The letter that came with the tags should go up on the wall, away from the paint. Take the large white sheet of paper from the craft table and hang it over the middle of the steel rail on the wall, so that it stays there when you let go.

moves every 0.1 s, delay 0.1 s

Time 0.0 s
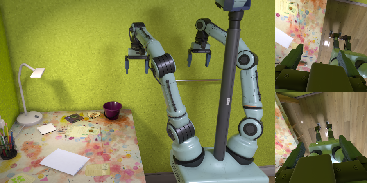C526 R589624591500600500600500510094e634598540 L502629567500600500600500510094e529595502

hold
R503500501501499500500 L498503498500499500500
R508501502502498501500 L495507495501497500496
R519502505505495503500 L490515490502494501500
R530502507508493505500 L484524483503491502495
R542503510511490507500 L477534477503488503500
R550503513513488508500 L472542471504485503496
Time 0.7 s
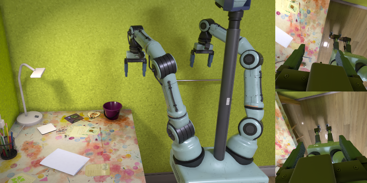C526 R594625592497600505599502514094e641597537 L499633565499600502599501515085e530594498

R555504515514486509500 L468547469504483504500
R558504515515485509500 L467549467505482504495
R559503514515485509500 L467549467505483504500
R558503514516485509500 L467549466505483504496
R557503514516485509500 L466549466505482504500
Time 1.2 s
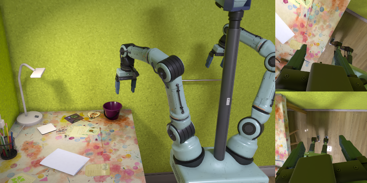C526 R620627598480595525592510538094e669597521 L484655550492599508591504541072e536593487

R557503514516485509500 L466549467505482504496
R558503514515486509500e535514476 L466548467505482504500
R558502514515486509500 L467548467505483504495
R557503514515485509500 L467548466504483504500
R557503513516485509500 L466549466504482504496
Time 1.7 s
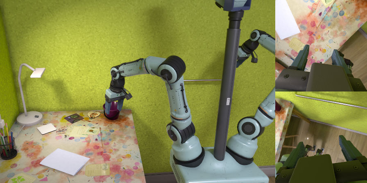C526 R645628604460583539580510559094e684603511 L469676536484598512577504564063e535593488

R557502513516485509500 L466549466504482504500
R558501513516485509500e530524504 L466549467505482504495
R554501512514486508500e529525510 L468548468505483504500
R547502510512488507500 L469546469505484504500
R537502508510491505500 L471542471504485503497
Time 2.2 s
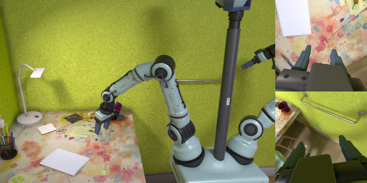C526 R669628609440566545564504577094e696612512 L455698522476596514557502582054e524596498

R526501506507494504500 L473538473503486503500
R517501504505496503500 L475532477502488503500e471520542
R509501502 L480524482502491503500e477518531
L486517487502493503500e483514518
L493509493
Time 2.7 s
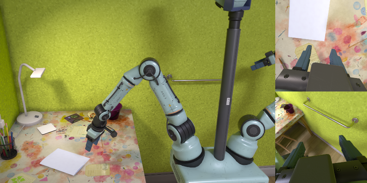C526 R679629611433559546557500582094e701618515 L444712511470594513541500591051e513604513

L497504498
hold
hold
hold
L497502501
L493504503
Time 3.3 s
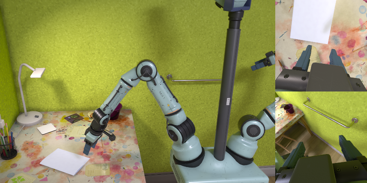C526 R679629611433559546557500582094e701618515 L443714510468594513539500592051e512605514

L485508505
L478511508
L469515510
L463518512
L460520514
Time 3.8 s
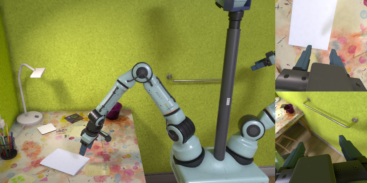C526 R679629611433559546557500582094e701618515 L434718513468594513539500592051e504613522

L459521514
L462520513
L467519511
L475518508
L482517506
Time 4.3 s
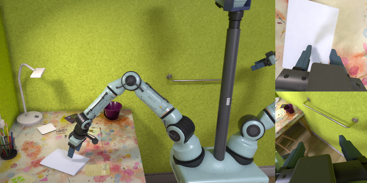C526 R679629611433559546557500582094e701618515 L418727519469594513539500592051e494628529

L489514503
L495512502
L499508501
L500505500
hold
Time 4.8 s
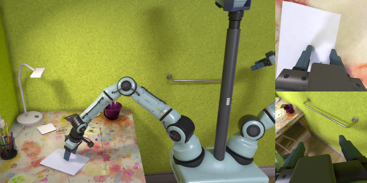C526 R679629611433559546557500582094e701618515 L415732520468594513539500592051e491632529

L500502500500500500497
L500502500500500500509
hold
hold
hold
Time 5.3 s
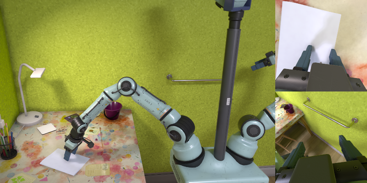C526 R679629611433559546557500582094e701618515 L414732520468594513539500592050e491632529

hold
L500502499500500499490
L500502499500500499490
L499502498500500499490
L499502498500500500490
L499502498500500500490
L500502498500500500490
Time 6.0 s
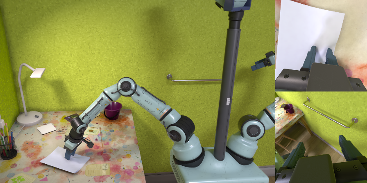C526 R679629611433559546557500582094e701618515 L414732520468594513539500592029e490633529

L500502498500500500490
L500502499500500500490
L500502499
L500503498499500500494
R500499500 L500503498499500500494
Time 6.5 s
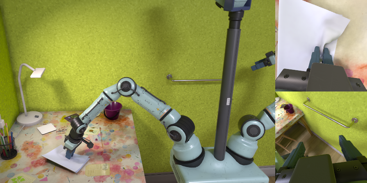C526 R679629611433559546557500582094e701618515 L414732519468594514539500592009e490633528

L500503498
L500503498500500499500
L499502498
L499499497
L499493497
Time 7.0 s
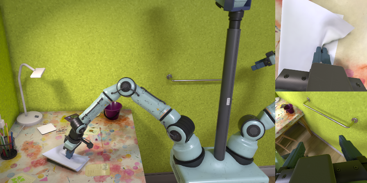C526 R679629611433559546557500582094e701618515 L414732519468594514539500592004e490633528

L499483495
L498472496500500500495
L500462497500501500500
L503454500500503500500
L508448504500505500500
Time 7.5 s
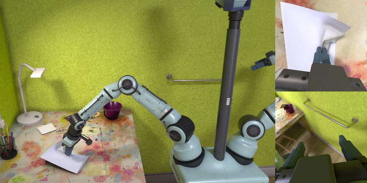C526 R679629611433559546557500582094e701618515 L413722517469594514539500592002e494626527

L513444509500508500500e527466495
L518441515500509500500
L520440518500510500500
L520444517500510500500
L517451514500509500500
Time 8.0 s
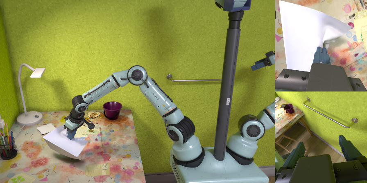C526 R679629611434559546557500582094e701618515 L419700521470594517549500587002e504614524

L513464511500507499500
L508476508
L504488505500502500500
L502495502500501500500
hold
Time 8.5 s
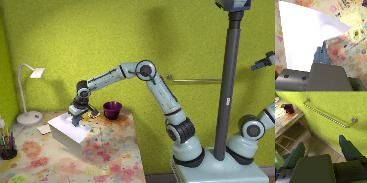C526 R679629611433559546557500582094e701618515 L424685526472594519556500583002e512605517

L500500500
hold
hold
hold
hold
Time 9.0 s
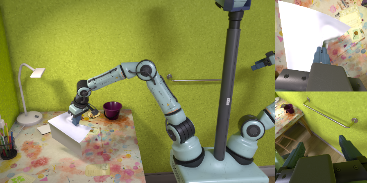C526 R679629611433559546557500582094e701618515 L424684526472594519557500582002e512605517

hold
hold
hold
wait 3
L505498504500502500500
L510494508499504500500
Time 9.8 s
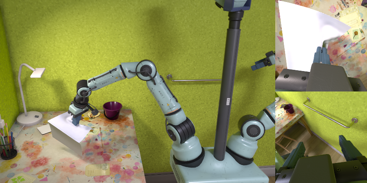C526 R679629611433559546557500582094e701618515 L424684526472594519557500582002e512605517

L521487516499508500500
L530481523498512500500
L540476531497516499500
L546474536496519499500
L549472538496520500500
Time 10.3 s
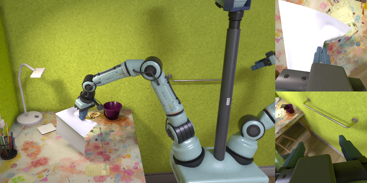C526 R679629611433559546557500582094e701618515 L436678535475595521569502572002e520598502

L551471538496521501500
L552472537496521501500
L553474537495521501500
L553475537495521501500
L554476537495521502500
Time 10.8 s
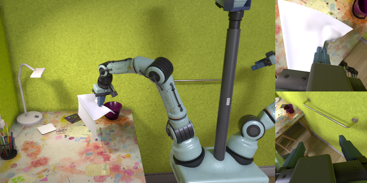C526 R679629611433559546557500582094e701618515 L458666551480596522588507548002e526596489

L555477537496522502500
L555479537496522503500
L555479536496522503500
L556481536496521504500
L557482536497522504500
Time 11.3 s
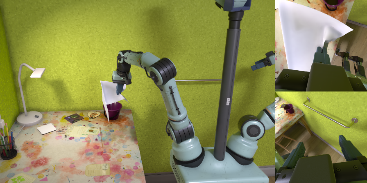C526 R679629611433559546557500582094e701618515 L482656567483596521598514517002e527596488

L558483536497522504500
L558484535497522505500
L558484534497522505500
L559486534498522506500
L560486534499522505500
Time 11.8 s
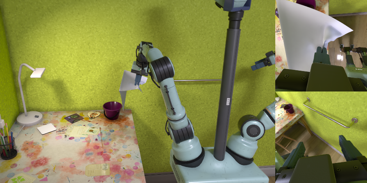C526 R679629611434559546557500582094e701618515 L507649582483596522596521484002e527595495

L560488533499522506500
L560489533499522506500
L561490532500522506500
L561491532500522506500
L562491531501522506500
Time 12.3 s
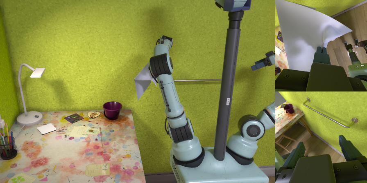C526 R679629611434559546557500582094e701618515 L534643596482595527584529453002e528596509

L562492531501522507500
L563493530502522507500
L564494530503522506500
L564495529504522506500
L565496529504522506500
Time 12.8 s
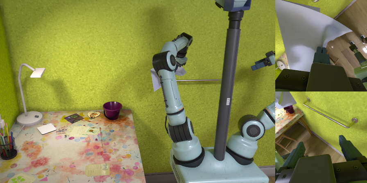C526 R679629611434559546557500582094e701618515 L561640609483592535561538430002e535598526

L565497528504522506500
L566497527504522506500
L566498526505522505500
L565498525506521505500
L561499523506520504500
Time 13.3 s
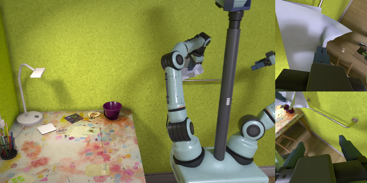C526 R679629611434559546557500582094e701618515 L590639620488589545532546417002e549603541

L553499520505517503500
L540499515504513502500
L527499510503509501500
L514499506502505501500
hold
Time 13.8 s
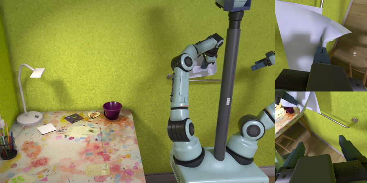C526 R679629611433559546557500582094e701618515 L609638627495585552512552416002e559608548

hold
L500500500
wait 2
L496501504500500502500
L492502510499500504500
L487504521499500506500
L484505530499500507500
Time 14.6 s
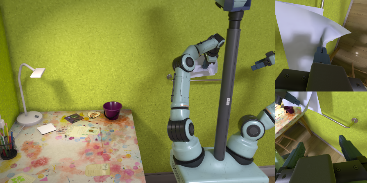C526 R679629611433559546557500582094e701618515 L608639629493585552509552415002e561609549

L485507538499500506500
L489509541500500504500
L495515537
L500521530502500501500
L506530519
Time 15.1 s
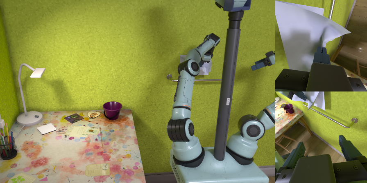C526 R679629611434559546557500582094e701618515 L604643645487585551506552415002e571620558

L511537510502500500500
L515542504502500500500
L517542501502500500500
L520539497502500500500
L523535493502500500500
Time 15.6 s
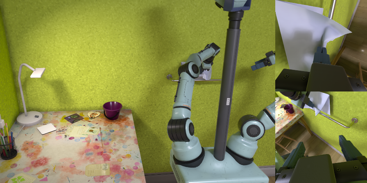C526 R679629611433559546557500582094e701618515 L609659649487583554506555417002e570622560

L527530489503500500500
L528527487
L525526488502500501500
L520526491502500501500
L511526495502500501500
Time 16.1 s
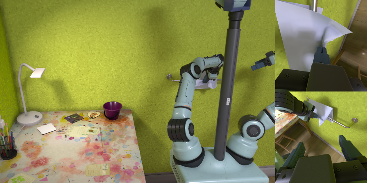C526 R679629611433559546557500582094e701618515 L620672644486581556506558418002e574623560

L506524498
L502520500501501500500
L500515501
L500508501501500500500
hold
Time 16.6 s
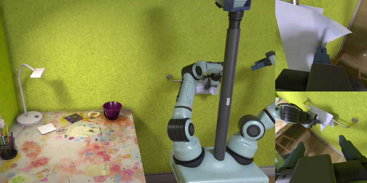C526 R679629611433559546557500582094e701618515 L622681644486580558505559420002e575624561

hold
hold
hold
L500500500500500500510
L500500500500500500506
hold
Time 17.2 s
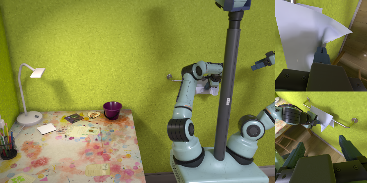C526 R679629611433559546557500582094e701618515 L622681644486580558506560420012e575624561

hold
L500500500500500500519
hold
hold
hold
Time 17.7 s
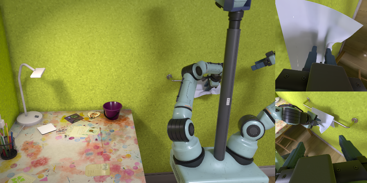C526 R679629611433559546557500582094e701618515 L622681644486580558506560420024e575624561

L500499498500500500519
L501498495
L503495487500500500517e495493496
L506492476
L509488465500500500515
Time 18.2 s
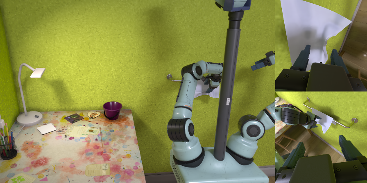C526 R679629611433559546557500582094e701618515 L623681641486580558506560420060e574622559

L511486458
L511485455500500500514
L511485455
L509487462499500500505
L507491471
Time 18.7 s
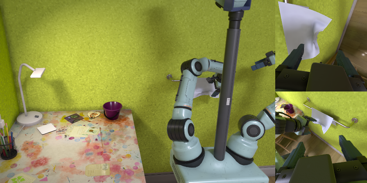C526 R679629611433559546557500582094e701618515 L627674623486580559506560420094e572613551

L504495482
L502498492500500500500
hold
L500500500
hold
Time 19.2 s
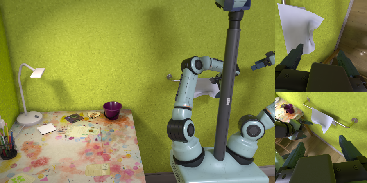C526 R679629611433559546557500582094e701618515 L629673617486580559506560420094e571611549

hold
hold
hold
hold
hold
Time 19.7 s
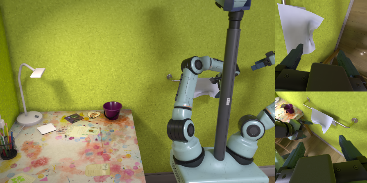C526 R679629611433559546557500582094e701618515 L628673617486580559506560420094e571611549

hold
hold
hold
hold
hold
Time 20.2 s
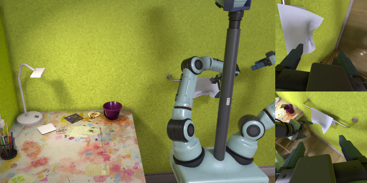C526 R679629611433559546557500582094e701618515 L628673617486580559506560420094e571611549

done
